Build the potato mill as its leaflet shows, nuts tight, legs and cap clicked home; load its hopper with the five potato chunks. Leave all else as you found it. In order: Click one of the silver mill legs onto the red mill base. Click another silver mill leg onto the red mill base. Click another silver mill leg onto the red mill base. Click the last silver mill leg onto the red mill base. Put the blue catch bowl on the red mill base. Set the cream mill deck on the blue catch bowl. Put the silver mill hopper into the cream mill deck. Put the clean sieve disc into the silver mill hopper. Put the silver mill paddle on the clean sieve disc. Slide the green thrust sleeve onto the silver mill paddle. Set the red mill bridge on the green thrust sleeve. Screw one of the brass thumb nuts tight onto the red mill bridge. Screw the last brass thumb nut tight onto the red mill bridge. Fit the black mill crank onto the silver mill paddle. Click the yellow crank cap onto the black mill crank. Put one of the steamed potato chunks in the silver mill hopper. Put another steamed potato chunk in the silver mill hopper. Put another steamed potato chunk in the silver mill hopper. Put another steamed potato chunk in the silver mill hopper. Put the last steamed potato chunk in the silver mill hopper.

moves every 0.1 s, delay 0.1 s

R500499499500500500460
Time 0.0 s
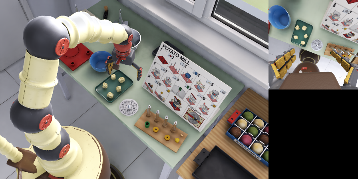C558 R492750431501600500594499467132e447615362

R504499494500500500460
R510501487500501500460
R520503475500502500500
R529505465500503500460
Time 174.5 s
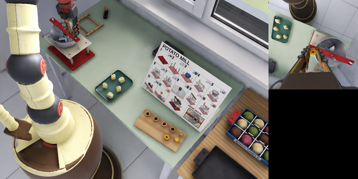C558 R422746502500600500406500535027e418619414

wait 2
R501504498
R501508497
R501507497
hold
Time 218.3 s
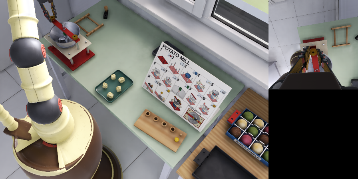C558 R385752539500600500589500545027e402640443

R502501497499560499500
R502501497499560499500
R502501497499561500500
R502501497499561500500
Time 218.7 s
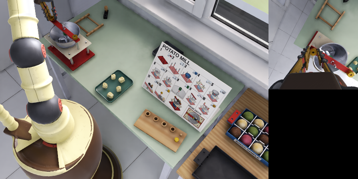C558 R385752539500600500593500464027e402640443

R501501497499560499500
R501501496499560499500
R501501496499560499500
R501501496499560500500
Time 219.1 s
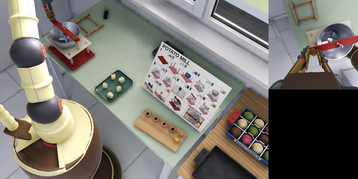C558 R385752538500600500535501406027e402640443

R500501496499560499500
R500501497499561499500
R500501497499561500500
R500501497499560500500
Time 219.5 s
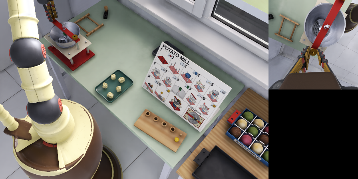C558 R385752538500600501464501407027e402639443

R500501497499556500500
R500501498499537500500
R500501498499516500500
hold
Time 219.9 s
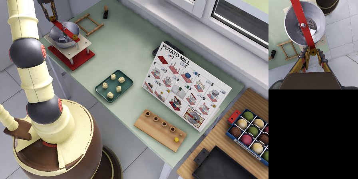C558 R385752538500600501410500456027e402639443

hold
R500499498499499500515
R500497498500498500510
R500497498500494500500
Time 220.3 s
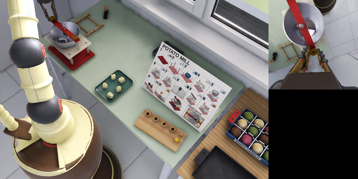C558 R385752538500600500410500457027e402640443

R500497498500486501500
R501497498500468501500
R501497499500450500500
R501498499500439500500
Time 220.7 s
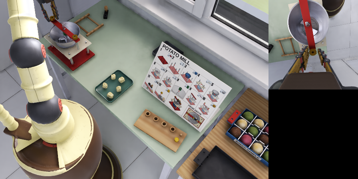C558 R385752538500600500434500424037e402639443

R500498499500437500500
R501498498500437501500
R501497498500437501500
R501497499500438501500
